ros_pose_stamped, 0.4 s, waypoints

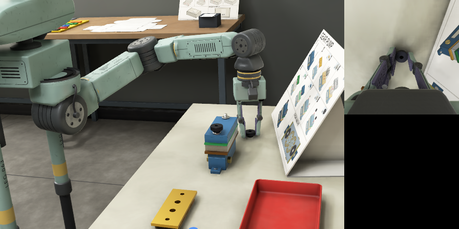R 693 218 883, 0 0 -100, 96 29 0, 28. Base. Camera 920 -1076 1406, -31 89 -34, 95 31 -7
pose: {position: {x: 0.6929, y: 0.2184, z: 0.8832}, orientation: {x: 0.597, y: 0.802, z: 0.000, w: 0.001}}
gripper: {position: 0.0279}
base: {forward: 0.0000, left: 0.0000, turn_left: 0.000}

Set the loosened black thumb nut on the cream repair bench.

pose: {position: {x: 0.6935, y: 0.2191, z: 0.8832}, orientation: {x: 0.597, y: 0.802, z: 0.000, w: 0.001}}
gripper: {position: 0.0421}
base: {forward: -0.0001, left: 0.0000, turn_left: 0.000}
